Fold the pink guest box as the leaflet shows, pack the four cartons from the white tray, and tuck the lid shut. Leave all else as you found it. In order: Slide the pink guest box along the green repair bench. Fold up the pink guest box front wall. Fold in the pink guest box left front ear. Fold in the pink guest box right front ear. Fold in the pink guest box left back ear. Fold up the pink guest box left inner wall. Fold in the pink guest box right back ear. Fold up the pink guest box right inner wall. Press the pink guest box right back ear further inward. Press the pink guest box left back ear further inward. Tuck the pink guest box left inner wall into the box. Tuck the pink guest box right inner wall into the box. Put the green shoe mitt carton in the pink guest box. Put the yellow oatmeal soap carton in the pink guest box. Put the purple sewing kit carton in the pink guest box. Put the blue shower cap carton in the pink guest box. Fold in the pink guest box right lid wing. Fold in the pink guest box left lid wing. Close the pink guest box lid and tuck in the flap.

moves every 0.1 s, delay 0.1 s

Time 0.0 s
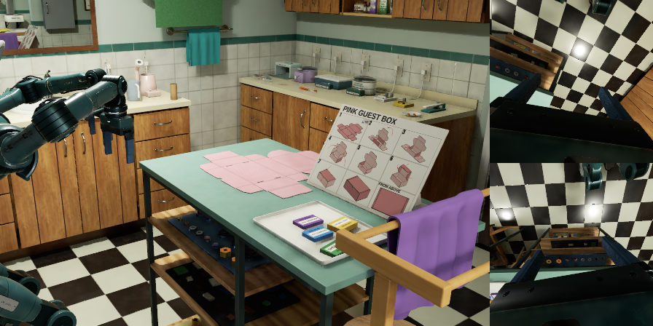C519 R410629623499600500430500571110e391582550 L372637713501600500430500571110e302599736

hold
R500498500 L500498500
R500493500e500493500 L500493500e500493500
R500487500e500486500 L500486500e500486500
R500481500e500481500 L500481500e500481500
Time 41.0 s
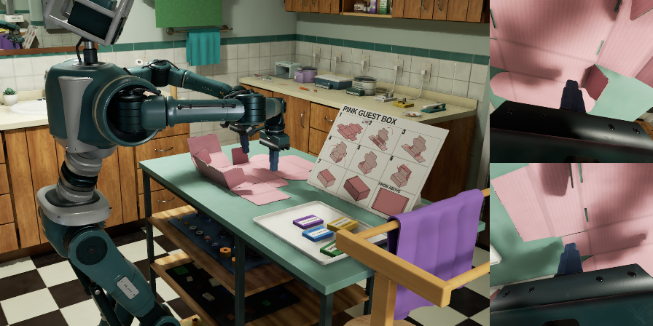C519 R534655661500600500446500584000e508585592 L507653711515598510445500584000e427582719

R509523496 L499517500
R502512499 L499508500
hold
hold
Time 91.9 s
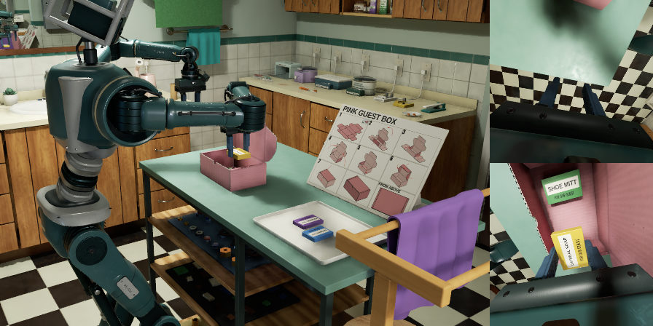C519 R497643670500600500585500553049e507588595 L453619740500600500416500446044e378559742

R498503503
hold
hold
R501515499
R501531500
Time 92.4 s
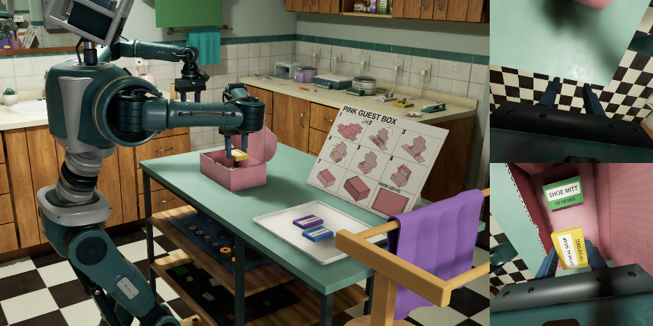C519 R497643671500600500585500553049e506588596 L453619739500600500416500446044e378559742

R501540500
R500541500
R500536500
R501526500500500500513
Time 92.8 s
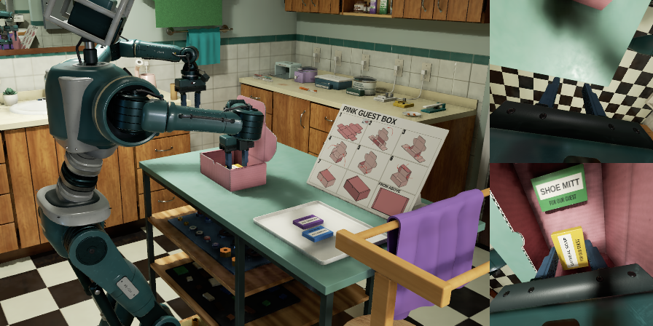C519 R497661670500600500585500553049e505597596 L453619739500600500416500446044e378559742

R500514500
hold
hold
R500497499
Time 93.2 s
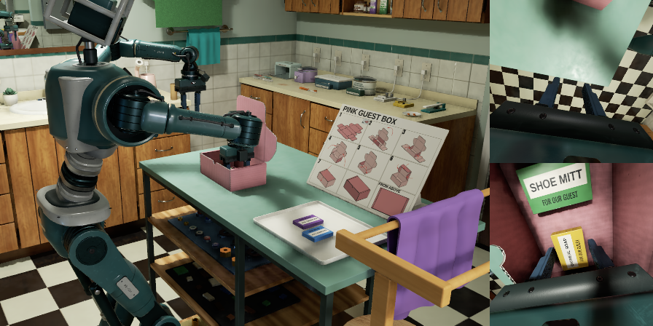C519 R497666670500600500585500553062e504599596 L453619739500600500416500446044e378559742

R500482499
R500465499
R503450494
R508445485
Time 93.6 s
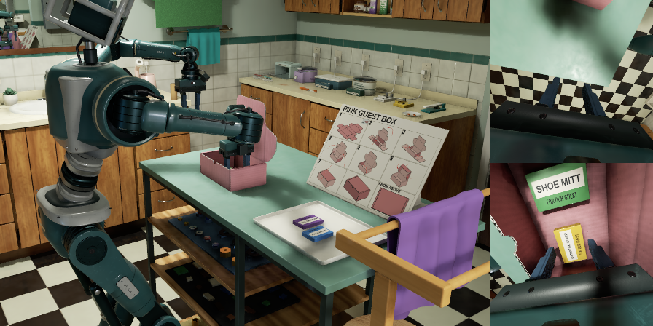C519 R497656670500600500585500553062e506593594 L453619740500600500416500446044e378559742

R518458468
R527478451500500500500
R533493442
R534498442500502500500
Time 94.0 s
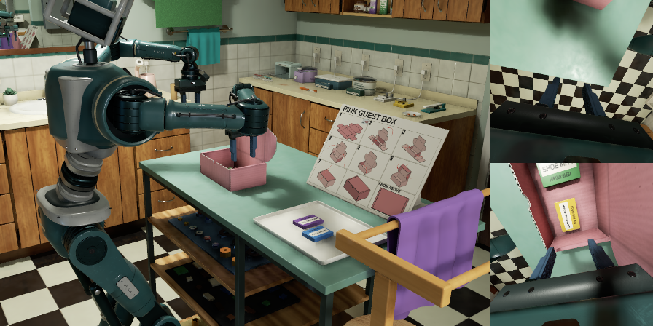C519 R504641657500600501585499553062e509587581 L453619740500600500416500446044e378559742

R533501445500514501500
R533502447499527501500
R533503448499536500500
R534502449500541500500
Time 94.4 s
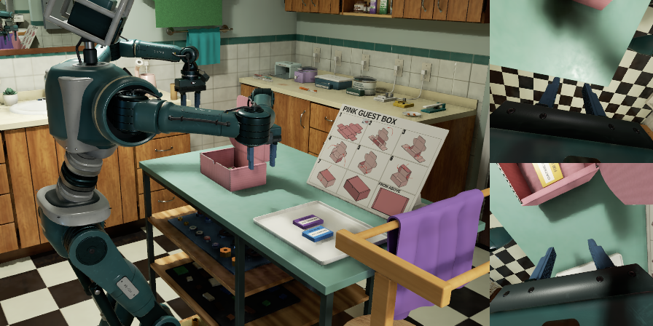C519 R521641630500600501596500528062e507587553 L453619739500600500416500446044e378559742

R533502450500543500500
R533503450500543500500e487496467
R533504449500543500500e488495472
R532506451500542501500
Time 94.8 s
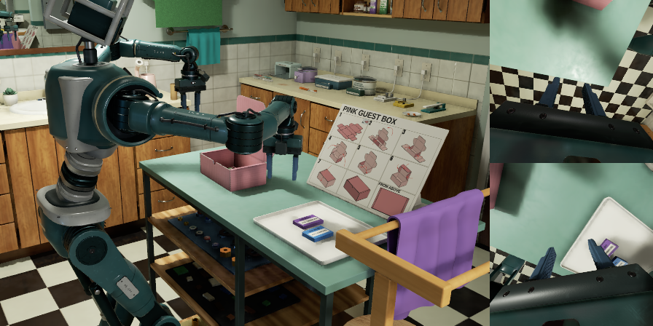C519 R535642608500600501593500464062e502586538 L453619740500600500416500446044e378559742

R530514456500541500500
R526524461500538500500
R518529472500524500500
R511527484500509500500
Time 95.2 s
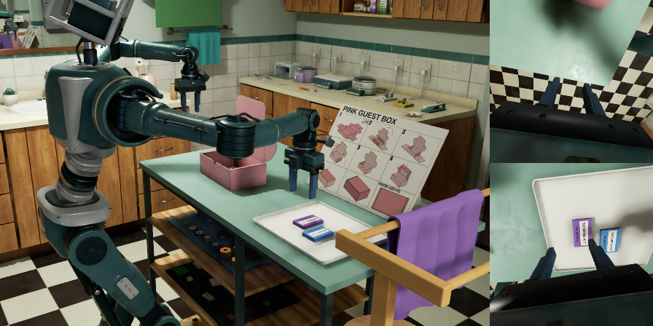C519 R546648591500600501562501422062e498587533 L453619739500600500416500446044e378559742

R505517493
hold
hold
hold
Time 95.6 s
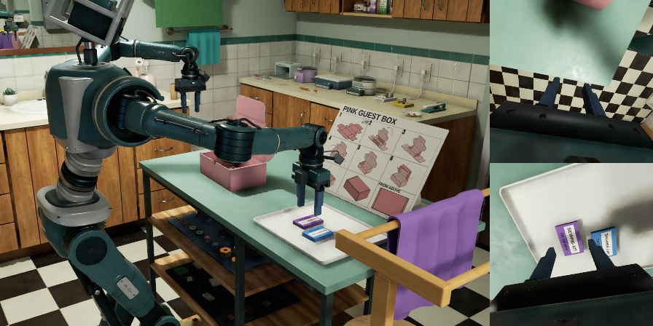C519 R549656587500600501555501417062e498589532 L453619740500600500416500446044e378559742

hold
hold
R500511500
R500522500
R500525500
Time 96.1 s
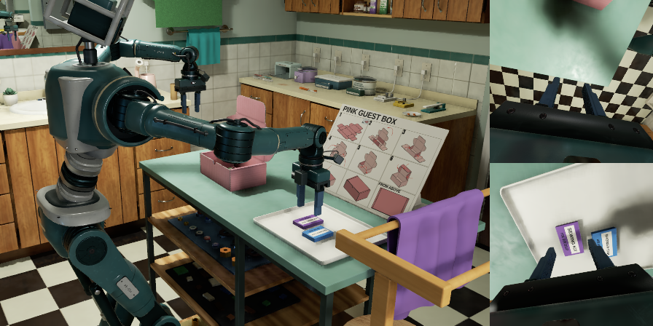C519 R549659587500600501556501417062e498590533 L453619739500600500416500446044e378559742

R500520501500499500473
R500512500
R500504500
hold
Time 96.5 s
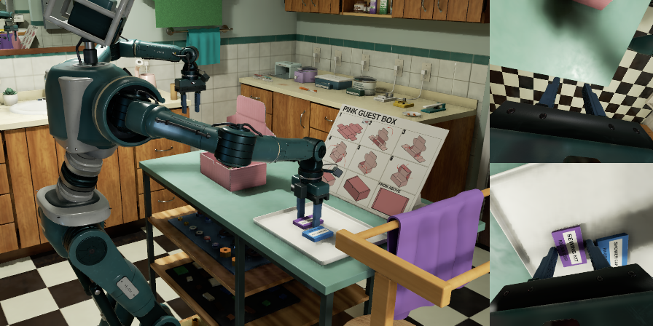C519 R549666587500600501557501418048e499592534 L453619739500600500416500446044e378559742

hold
hold
R500497500
R500484500
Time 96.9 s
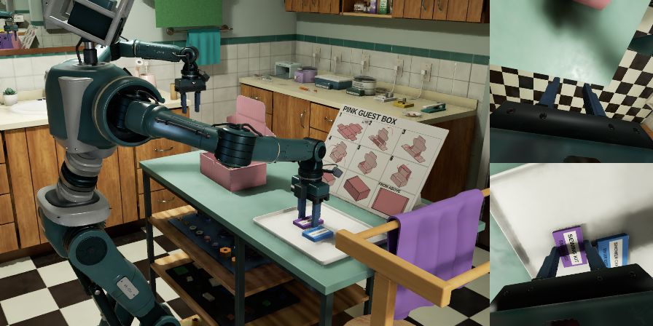C519 R549666587500600501557501418046e498592534 L453619739500600500416500446044e378559742

R499468501500498499500
R493455509500487500500
R485452520499475500500
R476466536499467500500e506490509
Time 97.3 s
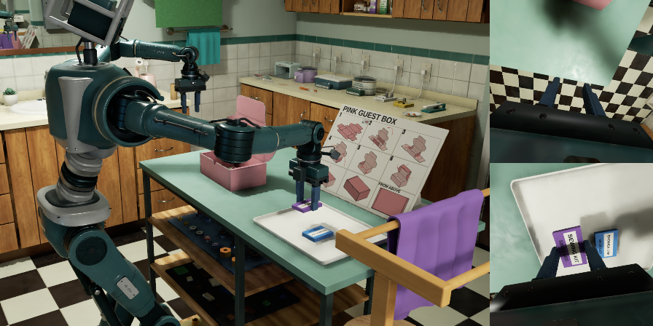C519 R546648591501600501571500430046e498587532 L453619739500600500416500446044e378559742

R469483548499463500500e511495519
R465492554500460500500e514500527
R464495554500461501500e514501530
R464495555500461500500e515499537
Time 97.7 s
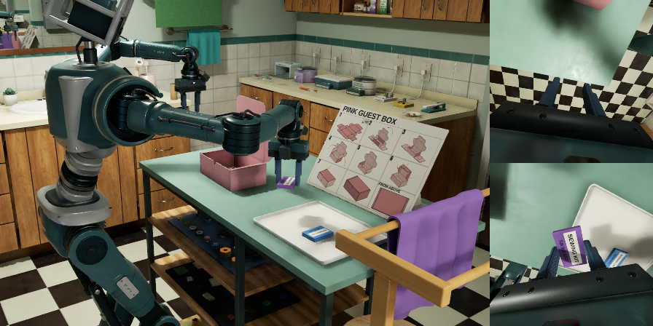C519 R532643613500600500598500480046e504586543 L453619739500600500416500446044e378559742

R464495556500460500500
R464496555500461500500
R465496554500463500500
R466496555500472500500
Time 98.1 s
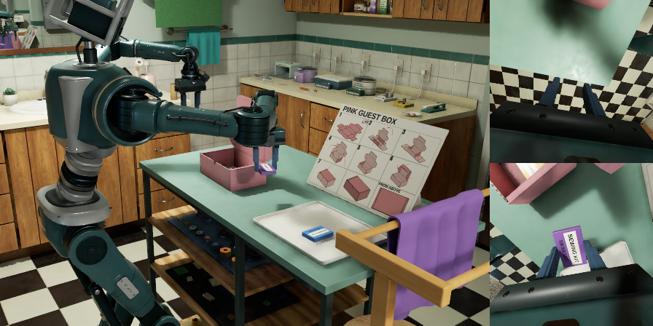C519 R516641637500600500593500538046e509587562 L453619739500600500416500446044e378559742

R466498556500482500500
R466499556500491500500
R467500556
R467500557
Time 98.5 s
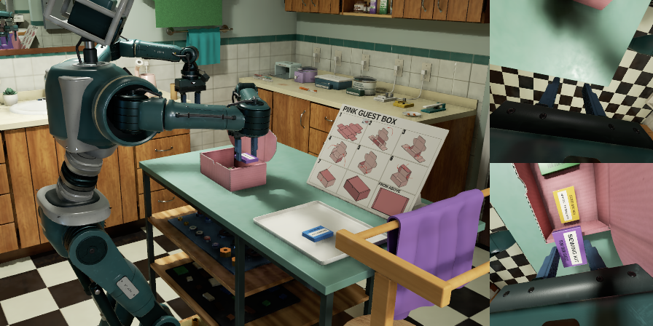C519 R503640658500600500585500553046e509587580 L453619740500600500416500446044e378559742

R468500556
R470500552
R472501547
R479505536
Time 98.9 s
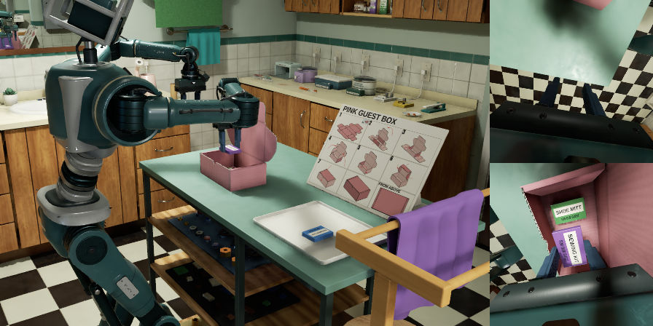C519 R488641684500600499585500553046e500587610 L453619739500600500416500446044e378559742

R487509523
R494508511
hold
R501500500
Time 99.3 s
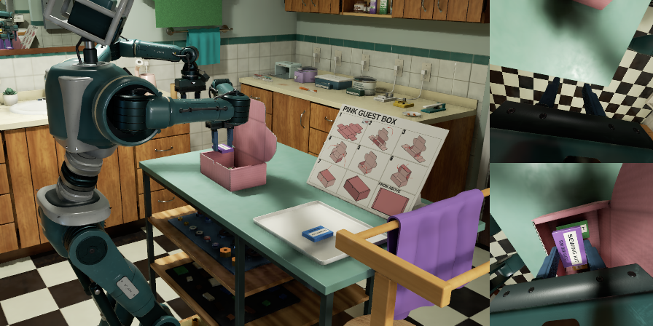C519 R484643690500600500585500553046e497588616 L453619739500600500416500446044e378559742

hold
R501502500
R501514500
R500527500
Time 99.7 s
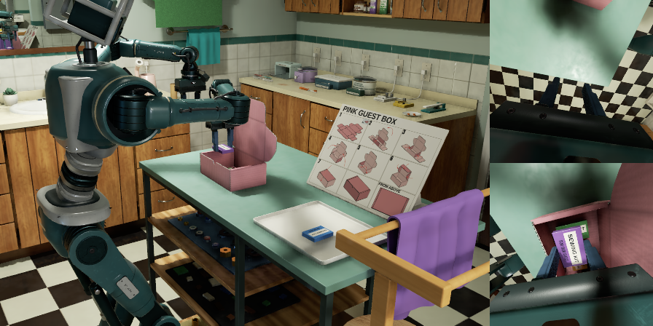C519 R484646690500600500585500553046e497589616 L453619739500600500416500446044e378559742

R500535501
R500536501
R500531501
R500523500501500500513
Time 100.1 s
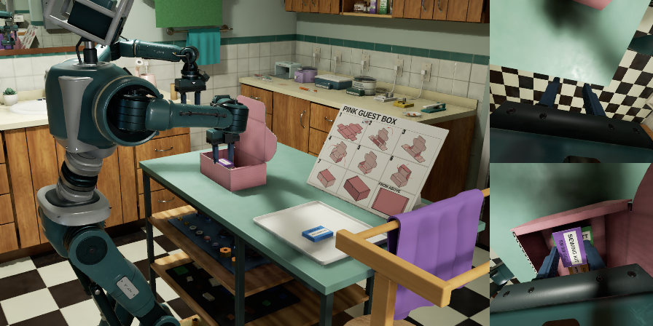C519 R484660691500600500585500553046e495597617 L453619739500600500416500446044e378559742

R500512500
R501503500
hold
R500497500
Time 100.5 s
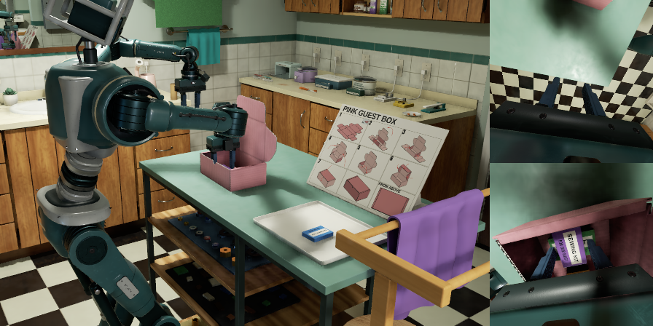C519 R484663691500600501585499553059e495598616 L453619739500600500416500446044e378559742

R500484500
R500468499
R503455492
R509450483
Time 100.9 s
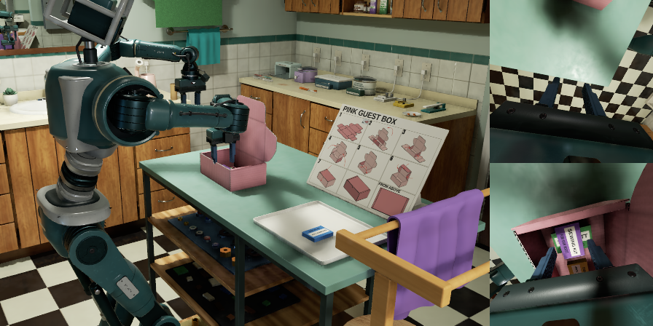C519 R485651690500600501585499553059e497592615 L453619740500600500416500446044e378559742

R519463468
R527481454499500500504
R532493445
R533498444
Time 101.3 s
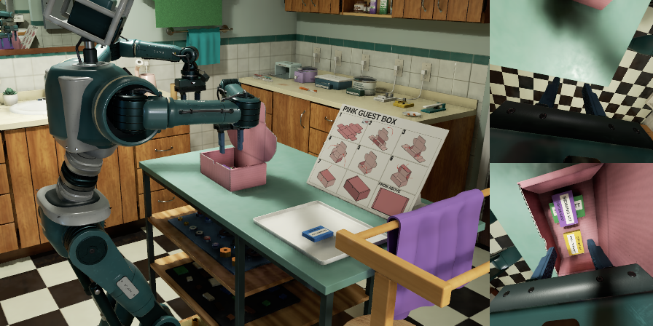C519 R495640672501600501585499553063e506587597 L453619739500600500416500446044e378559742

R533501444
R533502444
R532502444500503501500
R531501444500508501500
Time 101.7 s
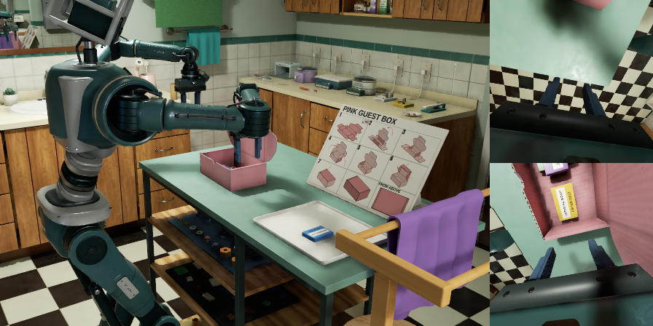C519 R508641651501600501585499552063e510587578 L453619739500600500416500446044e378559742

R531501444499519500500
R530502444499529500500
R530502444500533500500
R530502444500534500500e486496456
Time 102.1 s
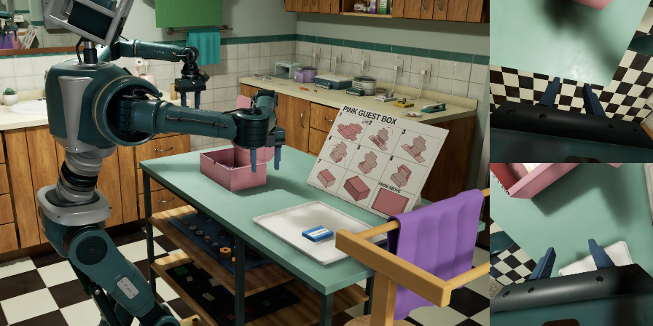C519 R523641623500600501599499516063e506587549 L453619740500600500416500446044e378559742

R530502444500534501500e484494459
R530502444500534501500
R530502444500534500500
R530502443500534500500
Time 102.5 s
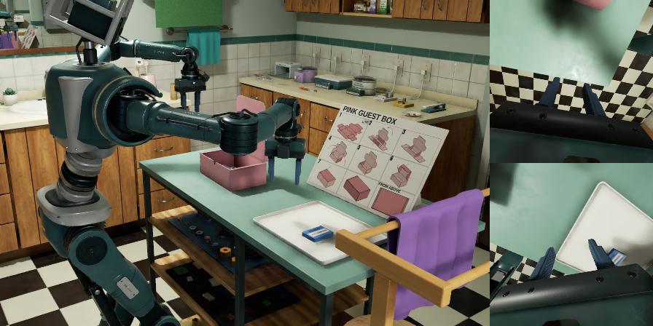C519 R536642599500600501594500465063e499585533 L453619739500600500416500446044e378559742

R530503443500534500500
R530506446500534500500
R526516453499530500500
R522525462499524500500
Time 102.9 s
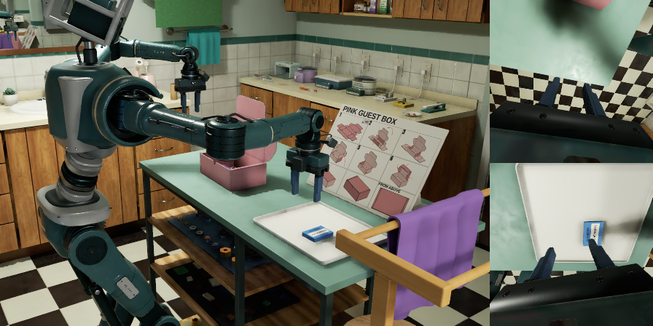C519 R548646576500600501566500425063e493585524 L453619739500600500416500446044e378559742

R515528475500514500500
R509525485
R504515494
hold
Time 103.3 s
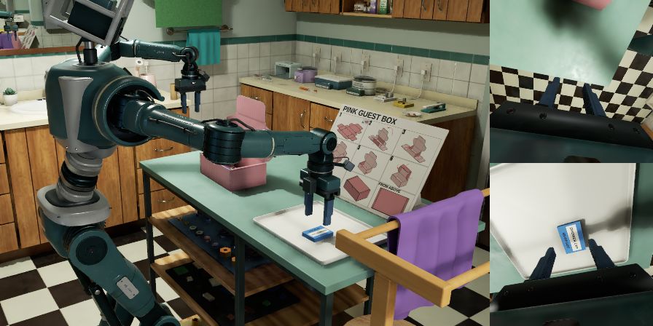C519 R553656568500600501556501417063e493587524 L453619739500600500416500446044e378559742

R500500500
hold
R500502500
R501511500500499500500
R501521500
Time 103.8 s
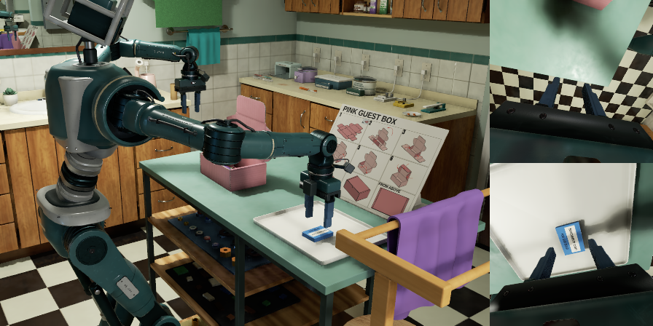C519 R553656568500600501556500417063e492587524 L453619739500600500416500446044e378559742

R501524500500498500500
R501521500500498500474
R500512500
hold
